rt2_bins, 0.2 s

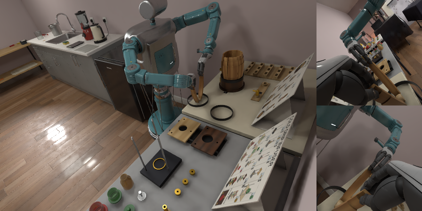R 519 -165 931, -10 34 -94, -24 90 35, 2, tips 15 37 124, 24 54 125, 6 55 125. L 481 -13 932, 9 -35 -93, -26 90 -36, 2, tips 16 -37 124, 24 -54 125, 6 -55 125. Base. Camera 1160 -919 1575, -65 47 -60, 69 69 -21

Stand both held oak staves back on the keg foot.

0 128 128 128 128 128 128 255 128 128 128 128 128 128 128 128 128 128 129 128 128 128 128 255 128 128 128 128 128 128 128 128 128 128 128 128
